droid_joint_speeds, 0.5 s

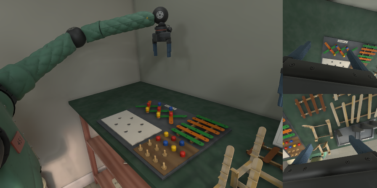R joints -19 123 23 104 120 -83 25, 680 -507 256, 0 0 -100, 0 -100 0, 110. L joints 117 35 -103 78 -70 97 -138, 893 222 288, 0 0 -100, 0 -100 0, 110. Torso joints 460. Base. Camera 241 -578 422, 49 80 -34, 83 -55 -9

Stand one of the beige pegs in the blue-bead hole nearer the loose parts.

[-0.01, 0.01, 0.01, -0.01, 0.00, 0.00, 0.00, 0.00, -0.01, 0.00, 0.00, -0.01, 0.00, 0.00, -0.01, 0.00, 0.000, -0.096, -0.187, 0.002]
